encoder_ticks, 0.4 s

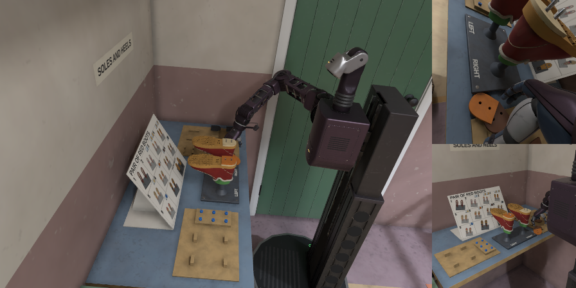R joints 93 62 -118 116 71 -44 11, 432 -209 826, -12 -21 -97, 65 73 -24, 65, tips 12 1 105, 20 78 106, 5 79 105, -9 34 55, -18 33 50. Torso joints 627. Base. Camera 350 1012 1676, 12 -82 -56, -98 -18 6
3107,2757,701,3371,2854,1548,2174,65,12,1,105,20,78,106,5,79,105,-9,34,55,-18,33,50,627,0,0,2048

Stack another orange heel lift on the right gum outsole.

3102,2745,699,3369,2853,1547,2166,65,13,1,105,20,77,105,5,78,105,-9,34,55,-17,33,50,627,0,0,2048
